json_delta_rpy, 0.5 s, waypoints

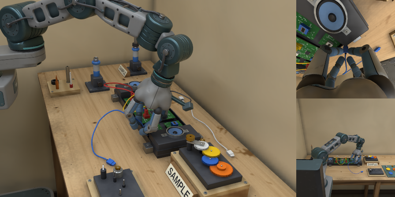R 512 -313 841, -25 23 -94, -97 -6 24, 20, tips 0 -21 157, 22 0 157, 0 18 156, -18 0 156. Base. Camera 236 -1133 1359, 30 84 -45, 94 -33 3

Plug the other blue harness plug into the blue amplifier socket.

{"arm": {"position": {"x": 0.0, "y": -0.3, "z": 0.6}, "rotation": {"roll": -9.6, "pitch": -10.2, "yaw": 0.8}, "grip": 0.11, "thumb": {"thumb_x": 0.0, "thumb_y": 1.9, "thumb_z": -0.7}, "index": {"index_x": -3.3, "index_y": 0.0, "index_z": -1.3}, "middle": {"middle_x": 0.0, "middle_y": -0.1, "middle_z": 0.0}, "ring": {"ring_x": 0.1, "ring_y": 0.0, "ring_z": 0.0}}}
